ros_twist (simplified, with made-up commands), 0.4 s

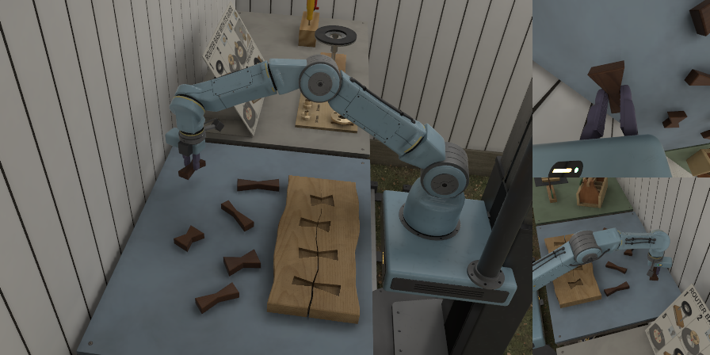R 716 22 68, -1 0 -100, -93 37 1, 19. Camera 388 1124 970, 9 -76 -64, -99 -14 3

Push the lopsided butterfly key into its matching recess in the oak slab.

twist: {linear: {x: -0.201, y: 0.089, z: 0.048}, angular: {x: -0.01, y: -0.02, z: -0.75}}
gripper: {position: 0.000}
